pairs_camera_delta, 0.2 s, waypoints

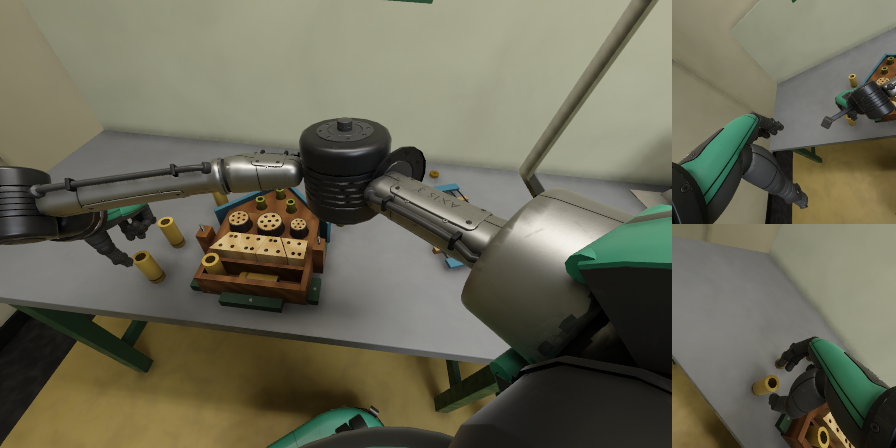R -363 39 475, -5 67 74, -24 -73 64, 44, tips 15 18 124, 24 76 126, 7 76 125, -10 40 66, -21 39 60. L -469 -8 124, -4 67 74, 31 72 -62, 96, tips 15 12 123, 21 -106 124, 4 -106 125, -13 -107 122, -28 -104 102. Base. Head -28 43. Camera 504, 5 -67 -74

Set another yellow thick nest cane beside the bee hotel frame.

R: position x=+0 y=+4 z=+4 rotation rx=-0.5 ry=+0.0 rz=+0.0 grip=-2 thumb thumb_x=+0 thumb_y=+2 thumb_z=+0 index index_x=+0 index_y=-2 index_z=+0 middle middle_x=+0 middle_y=+0 middle_z=+0 ring ring_x=+0 ring_y=+0 ring_z=+0 little little_x=+0 little_y=+0 little_z=+0 | L: position x=+0 y=+0 z=+0 | base forward=+0 left=+0 turn_left=+0.0
